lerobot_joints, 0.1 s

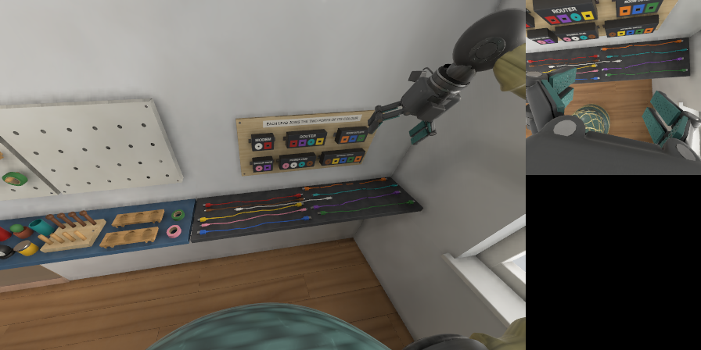R joints 161 82 53 124 -76 -94 61, 546 -436 1198, 38 5 -92, -30 -94 -18, 112. Torso joints 575. Base. Camera 134 -12 1433, 76 -10 -65, -13 -99 0
{"j1.pos": 161.0, "j2.pos": 81.8, "j3.pos": 53.1, "j4.pos": 124.1, "j5.pos": -76.1, "j6.pos": -94.0, "j7.pos": 61.4, "grip.pos": 100, "t1.pos": 575.1, "forward.pos": 0.0, "left.pos": 0.0, "turn_left.pos": 0.0}

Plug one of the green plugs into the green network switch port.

{"j1.pos": 160.5, "j2.pos": 81.9, "j3.pos": 52.7, "j4.pos": 124.3, "j5.pos": -76.5, "j6.pos": -93.3, "j7.pos": 59.9, "grip.pos": 94, "t1.pos": 575.0, "forward.pos": 0.0, "left.pos": 0.0, "turn_left.pos": 0.0}
